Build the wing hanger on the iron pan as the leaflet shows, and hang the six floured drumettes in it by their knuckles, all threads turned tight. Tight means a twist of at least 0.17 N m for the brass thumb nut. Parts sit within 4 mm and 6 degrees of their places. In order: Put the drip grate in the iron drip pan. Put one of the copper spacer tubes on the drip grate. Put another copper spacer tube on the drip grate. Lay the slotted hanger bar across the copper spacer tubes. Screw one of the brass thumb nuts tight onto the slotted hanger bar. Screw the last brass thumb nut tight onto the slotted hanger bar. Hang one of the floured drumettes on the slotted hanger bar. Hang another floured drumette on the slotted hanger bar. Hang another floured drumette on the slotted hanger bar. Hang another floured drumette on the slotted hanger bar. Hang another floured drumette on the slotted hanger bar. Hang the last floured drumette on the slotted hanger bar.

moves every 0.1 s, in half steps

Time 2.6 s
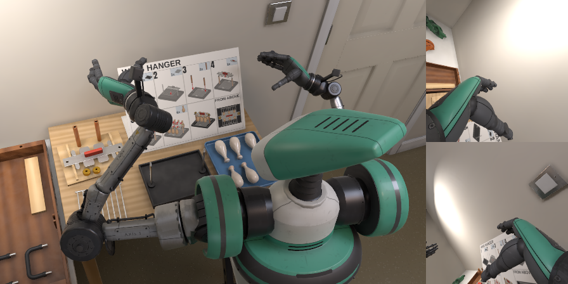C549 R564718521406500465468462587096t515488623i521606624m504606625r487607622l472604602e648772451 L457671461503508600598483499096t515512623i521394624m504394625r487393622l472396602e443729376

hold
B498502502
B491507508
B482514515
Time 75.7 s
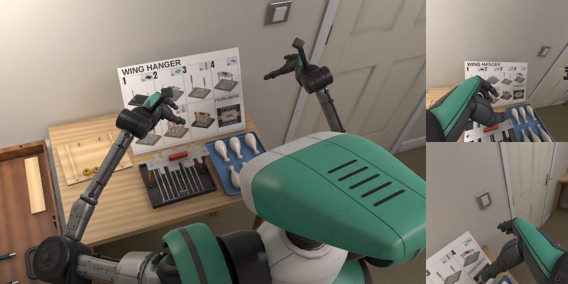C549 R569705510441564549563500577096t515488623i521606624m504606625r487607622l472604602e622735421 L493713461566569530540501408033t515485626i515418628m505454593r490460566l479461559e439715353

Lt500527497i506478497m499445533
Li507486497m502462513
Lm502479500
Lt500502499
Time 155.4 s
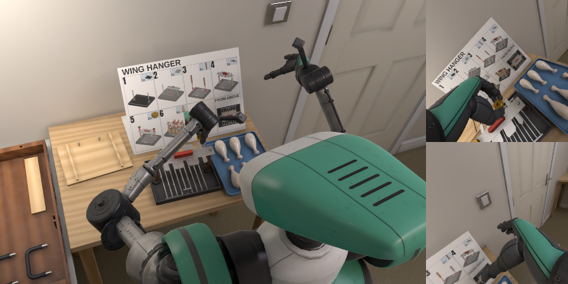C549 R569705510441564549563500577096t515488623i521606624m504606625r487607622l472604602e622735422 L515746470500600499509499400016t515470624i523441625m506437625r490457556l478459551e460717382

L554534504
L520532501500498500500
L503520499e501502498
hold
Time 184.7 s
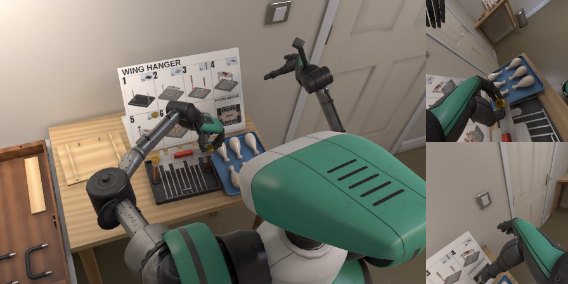C549 R569705510440564549563500577096t515488623i521606624m504606625r487607622l472604602e622735421 L519759471499600500418499443024t516473625i524435625m506434625r490458556l478458551e460703388

L502500496502406496500t501501499m500499500e462496473
L501500498501406498500t502500499e483512482
L500500500500404500500
L499500502500402500500
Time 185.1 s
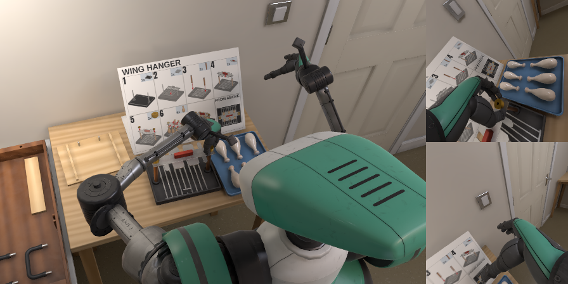C549 R569705510440564549563500577096t515488623i521606624m504606625r487607622l472604602e622735421 L519759471500600500469499405024t517473624i524434625m506434625r490458556l478458551e455704384

L500500500500394500500t499500500r500501502l500501501
L500500500500384500500i500499500m500499500r500502503l500500503
L501498498500380500500r500502503l500501503e570516542
L499498497500378500500t498500501i500501501m500502501r500501508l501502507
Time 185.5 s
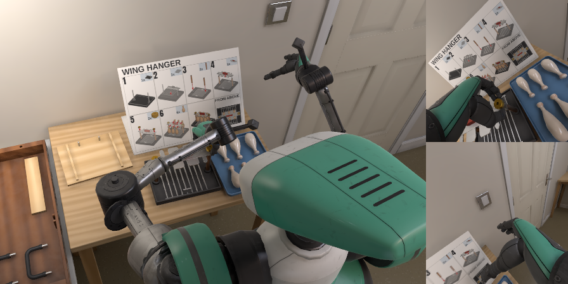C549 R569705510441564549563500577096t515488623i521606624m504606625r487607622l472604602e622735421 L519759471501600500544499410025t516473624i524433625m506433625r490460559l478459554e464708389

L499498497499378502500t499497501i500504501m500504501l501502506
L502500496499386502500m500504500e604508543
L502500496498426504500t500495500i500504500m500503500
L500500496496476503500t500496499i500504499m500502499
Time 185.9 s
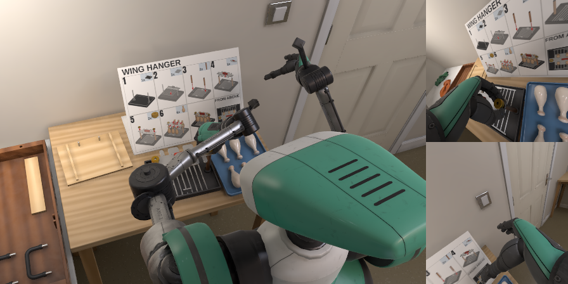C549 R569705510441564549563500577096t515488623i521606624m504606625r487607622l472604602e622735421 L519759471500600501589500454019t515471625i524436626m506436626r490460566l479461559e481709397

L498500499497540501500t501491497i499506498m500505498r500499498l500500498
L497500501498588499500t501487496i498508497m500507497r500500497l501500497
L497500501500616500500e399486459
L497500501500620500500r500500497l501499497
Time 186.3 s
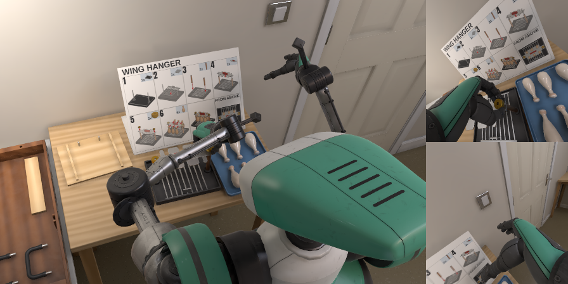C549 R569705510440564549563500577096t515488623i521606624m504606625r487607622l472604602e622735421 L519760471500600500547500412017t516470624i523437625m506439625r490460563l479461557e470708392

L499500502499620502500i499507498r500500497
L501500503500620500500t499487496l500500498e437482461
L502500501500612500500i499509497m500504498r500499497l500500498e453474473
L500500500501604498500
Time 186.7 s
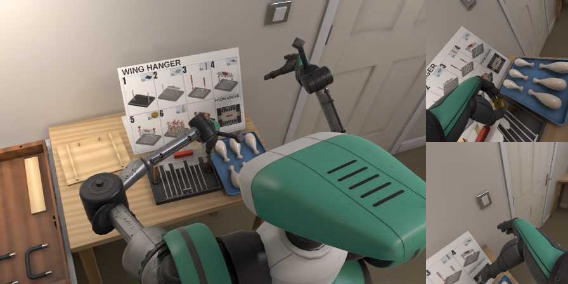C549 R569705510440564549563500577096t515488623i521606624m504606625r487607622l472604602e622735421 L519760471499600499470499404017t516470624i524437625m506438625r490459559l479460554e457704385

L501500503501596498500m500503499r500499497l500499498
L501500503501594498500m499505499l500499498
L503500504498594499500
L503500504498598499500t498487496i499507498m500504498r500499498l500499499
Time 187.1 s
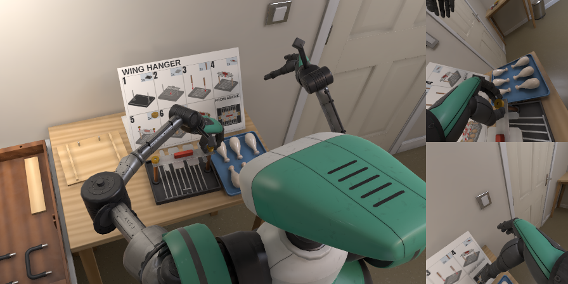C549 R569705510441564549563500577096t515488623i521606624m504606625r487607622l472604602e622735421 L519760471499600500419499442016t517470624i524438625m506439625r490459557l478459552e457704386

L504500502498602499500
L504500502499600497500
L504500500499594497500
L504502500498586499500
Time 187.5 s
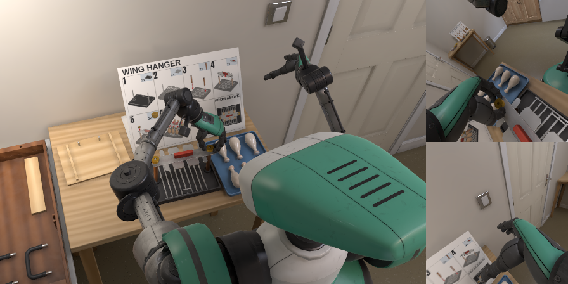C549 R569705510441564549563500577096t515488623i521606624m504606625r487607622l472604602e622735421 L519759471500600501400500504017t518470624i523435626m506439624r490458556l478458551e472705395

L505500498498562499500t496488496i499509497r500499500
hold
Lt495487496i500512496m500500501
hold
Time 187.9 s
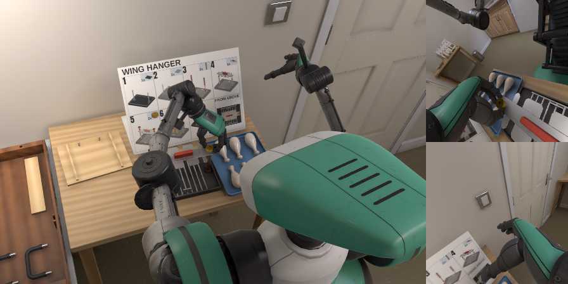C549 R569705510441564549563500577096t515488623i521606624m504606625r487607622l472604602e622735422 L519759472500600501403500523017t513470623i523435626m506441624r490457556l478458551e484702400

Lt502487496i499510497m500502499
Lt504488497
L502500492497498501500t505494499i500505499m500498500r500501502l501501502
L501500494497482501500t504502501i500500499m500492502r500502507l500501503e468504487
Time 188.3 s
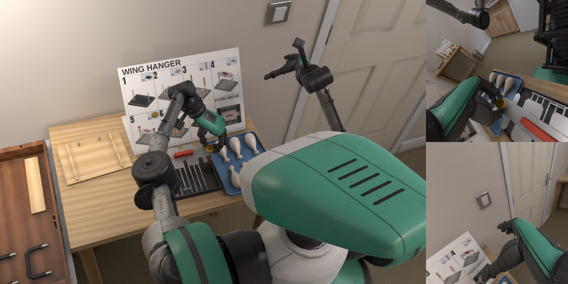C549 R569705510440564549563500577096t515488623i521606624m504606625r487607622l472604602e622735421 L520759472500600501402500522016t511470623i523436626m506441623r490458557l478459552e484702400

L500500496499452502500t504505501i500497500m500490502r500502505l500502505
L498500495498424499500t504505501i500496500
L497500494498406499500t505504501r500500502l500500502e394516443
L497500496499398497500l501500502
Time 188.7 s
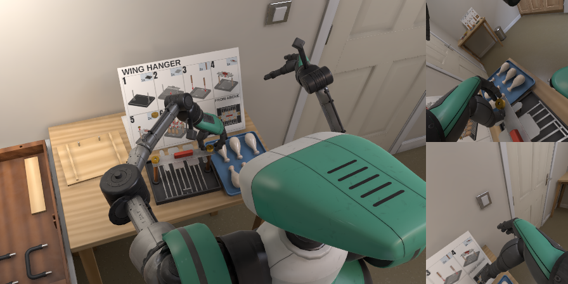C549 R569705510440564549563500577096t515488623i521606624m504606625r487607622l472604602e622735421 L519759472498600500405499470027t515475624i523432625m506432625r490459562l478460556e467705392

L499502497499398497500t503502500r500500502
L501502498499402497500r500500502
L502502496499406497500r500500502l500500502e470502475
L502502496501406498500t501500500r500500502
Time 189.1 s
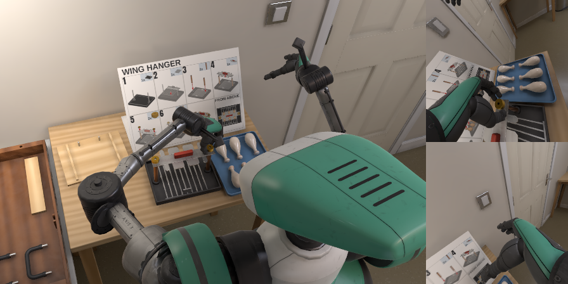C549 R569705510440564549563500577096t515488623i521606624m504606625r487607622l472604602e622735421 L519759471500600499443499418028t516476624i523432625m506432625r490459565l479461559e456703385

L501502498501404498500e503518495
L498502499500398500500t500499500
L500500500500390500500
L500500500502382501500t499499500
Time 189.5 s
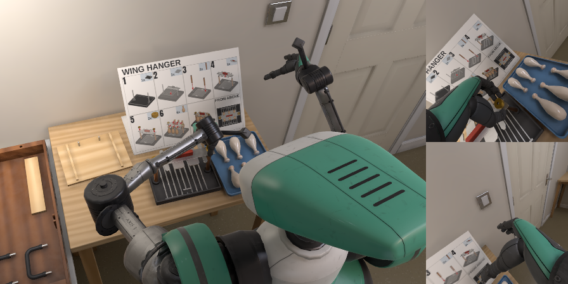C549 R569705510441564549563500577096t515488623i521606624m504606625r487607622l472604602e622735421 L519760471501600499511499401028t516475624i523432625m506432625r490459566l478461559e459707386

L501500498502380501500e576516545
L501500498500378500500t499496500i500505500m500504500
L501498498499378502500t499496500m500505500
L503500495497396501500t499496500i500505500m500501500
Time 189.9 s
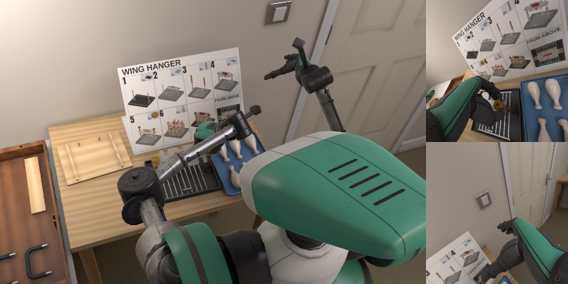C549 R569705510441564549563500577096t515488623i521606624m504606625r487607622l472604602e622735421 L520759472501600501580500439025t515472624i524436626m508429627r490459566l478461559e475710394

L499502490496438503500t500498499i500501499m498504498
L495504488496494503500t501494498i500502499m497509497r500500498l501500499e503496504
L491504488496554503500t501489497i499504498m497513496r500500497l501500497e445492484
L492502489497596501500t501489497e409490467
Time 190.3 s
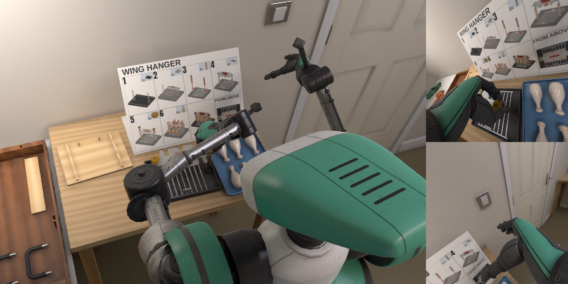C549 R569705510440564548563500577096t515488623i521606624m504606625r487607622l472604602e622735422 L520759472500600501574500433019t518469623i523440624m507430626r490459564l479460558e478710396

L492502493497614501500i499503499m499511496r500500497l501500497e401488456
L492502498497618501500i500502500m499509497r500500497l500500498e407486452
L493502501499620502500t495491497m500504498l500500498e421486453
L492502502499618502500r500500497l500500498
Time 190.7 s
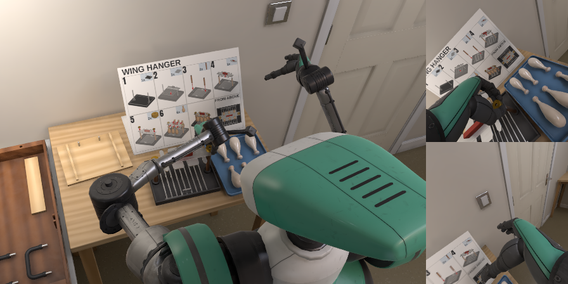C549 R569705510440564549563500577096t515488623i521606624m504606625r487607622l472604602e622735421 L520760470500600500502500400013t520467623i523441624m506436624r490460561l479460555e461707387

L491500504499610502500i500502499m500503499l500499498e460474476
L490500506500600500500t494492497r500499497l500499498e478474490
L491500509500594500500t493492498l500499498
L493500510501594498500i500501500l500499498
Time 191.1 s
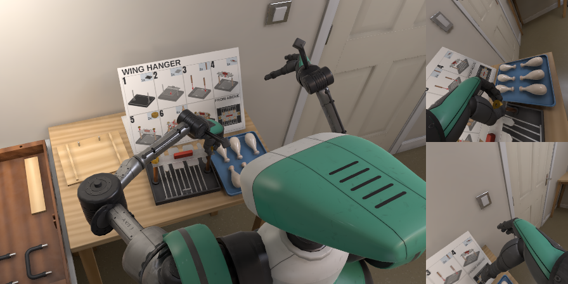C549 R569705509440564549563500577096t515488623i521606624m504606625r487607622l472604602e622735421 L520760470499600499438499422014t520468623i523442623m506437624r491459558l479459552e456703384

L494500511501596498500r499499498
L494502511501600498500t492491497l500499499
L498502508500602500500r499499499
L502502505500598500500r500499499
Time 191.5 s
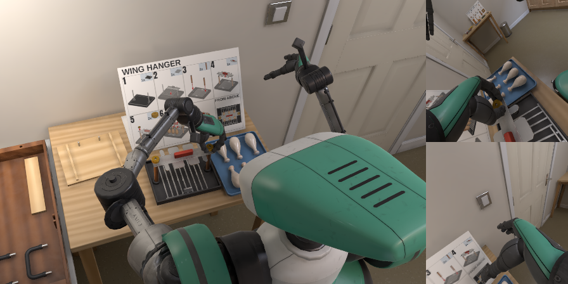C549 R569705509441564549563500577096t515488623i521606624m504606625r487607622l472604602e622735421 L519760470499600500403499478013t519467623i523441624m506436625r490458556l478458551e464706390

L503502506498592499500
L504502505498582499500t492492497
L507500504499552497500
L507500504501522498500
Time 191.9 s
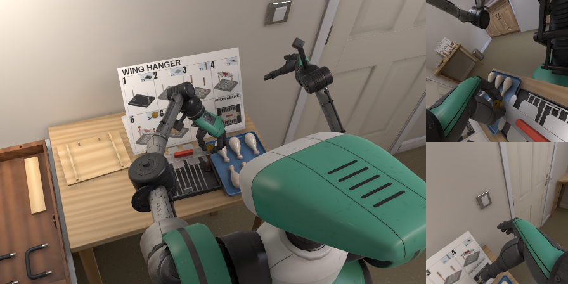C549 R569705510441564549563500577096t515488623i521606624m504606625r487607622l472604602e622735421 L519760471499600500403499522014t519468623i523442624m506435625r490457556l478458551e482702399

Lt491491497
hold
L507502504498502499500t494492498
L509502505498500499500t497496499i500501500m500502500
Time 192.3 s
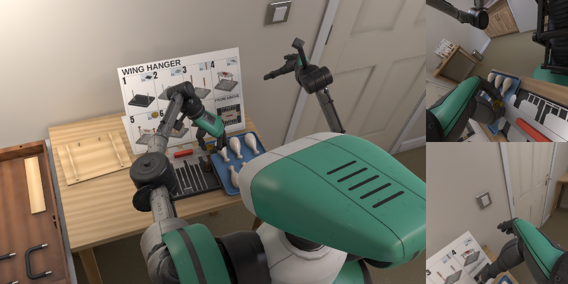C549 R569705509441564549563500577096t515488623i521606624m504606625r487607622l472604602e622735421 L519760471499600500403499523015t518468623i523442624m506435625r490457556l478458551e483702400

L508502507500498500500t501500500i500499500m500501500
L507502508501476498500t500501500m500499500
L504502509501444498500t499501500i500498500m500497500e421516469
L502502505499420497500t498500500i500499500
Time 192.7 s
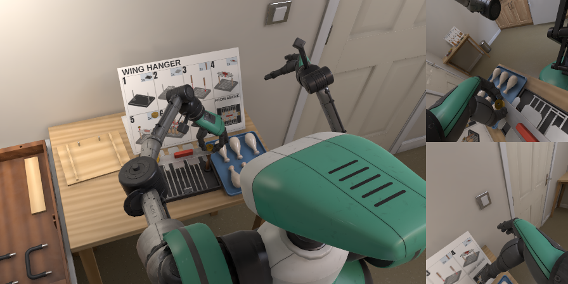C549 R569705510440564549563500577096t515488623i521606624m504606625r487607622l472604602e622735421 L519760472499600501400499498021t521472624i524439624m506434625r490457556l478458551e476704397

L501502503499406497500t497499499m500499500
L502502501501400498500
L503502499501400498500
L504502497502404496500i499501499
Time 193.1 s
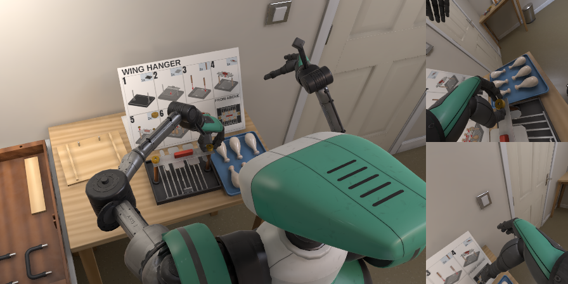C549 R569705510440564549563500577096t515488623i521606624m504606625r487607622l472604602e622735421 L519760472499600500423499437022t516473623i524438624m506433625r490457556l478458551e460704388

L504502497502406496500t502497499e474506477
L504502497501406498500
L503502499501404498500t504495500
L502500501500398500500t503496500
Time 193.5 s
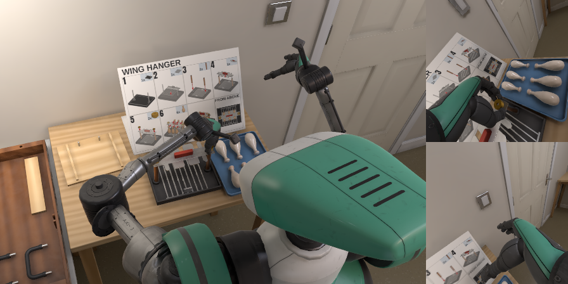C549 R569705510440564549563500577096t515488623i521606624m504606625r487607622l472604602e622735421 L519760472500600500476500403021t518472623i523438624m506433625r490457556l478458551e456705384

L502500501500388500500
L501502503500382500500i500501500
L501500503500378500500
L500500500500378500500t496503501i500495502m500504501r500502510l501503509e599514549
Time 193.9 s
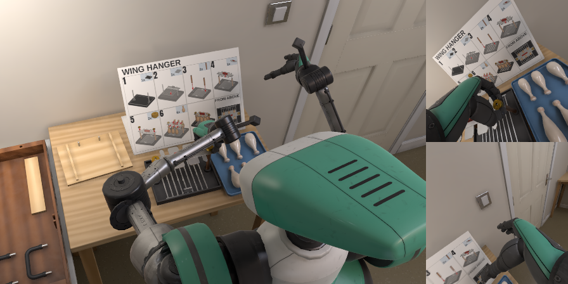C549 R569705510441564549563500577096t515488623i521606624m504606625r487607622l472604602e622735421 L520760472501600500553499415021t519471624i523439624m506432625r490457556l478458551e468710391

L500500500499378502500t495503501
L499500497499404502500t497498500i500498501m500503499
L501502494496448503500t500491498i500504499m499506497r500500501l500499500
L499504490496504503500t501486496i499507498m498510495r500500497l501500497
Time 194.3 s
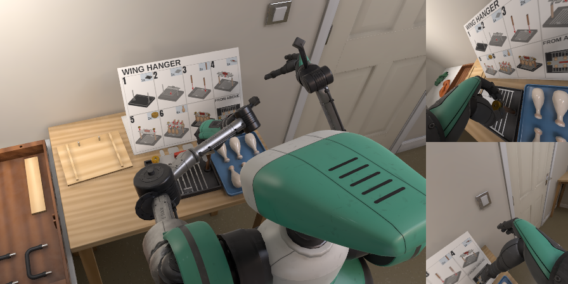C549 R569705511440564548563500577096t515488623i521606624m504606625r487607622l472604602e622735421 L520759474500600501588500453021t516469623i523437625m508429627r490459565l479461559e484711397

L497502489496558503500l501500497e443496483
L496502491497594501500r500500497l501500497e410492470
L495500493497606501500t498491498i500502500m499511497r500500497e405486462
L494500494497608501500l500500498
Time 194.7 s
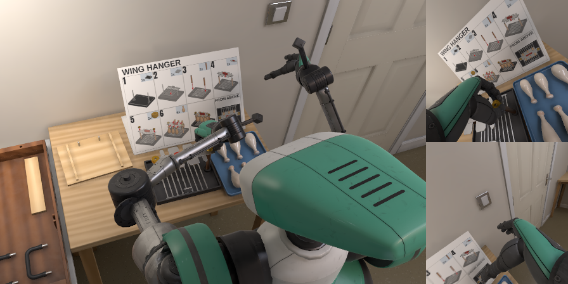C549 R569705510440564549563500577096t515488623i521606624m504606625r487607622l472604602e622735421 L520760472500600500544500410011t521464622i523441624m506434625r490460561l479461555e470709392

L493500496497610501500t494494498m500506498r500500497l500500498
L492500498497610501500t493494498l500500498
L491500500499606502500t492495498r500499497l500499498e453482473
L490500501500602500500t495496499m500507498l500499498e469474486
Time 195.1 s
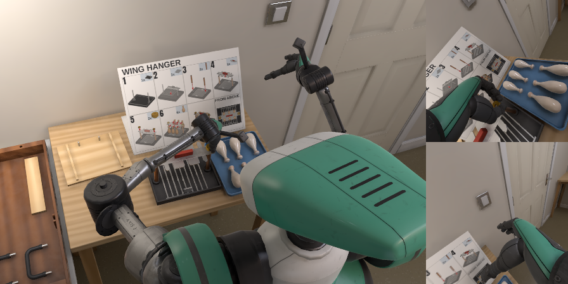C549 R569705510440564549563500577096t515488623i521606624m504606625r487607622l472604602e622735421 L521760472499600500472499404011t523463622i523442624m506433626r490459558l479460553e458707385

L490500501500598500500t494495498m500508497e486478497
L489500503500594500500r499499499l500499499
L488500505500594500500
L489500508498594499500r500499499l500499499
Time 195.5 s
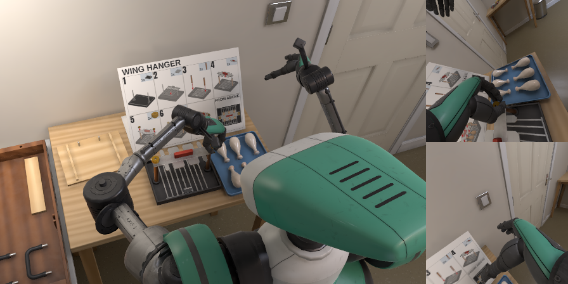C549 R569705509440564549563500577096t515488623i521606624m504606625r487607622l472604602e622735421 L520760471499600500420499441006t524461621i523442624m507438624r490458556l478459551e458705386

L491500509498600499500r500498499
L493500508499604497500t493495499i500502499m499505499
L498498504499580497500
L499498502501542498500i500504499
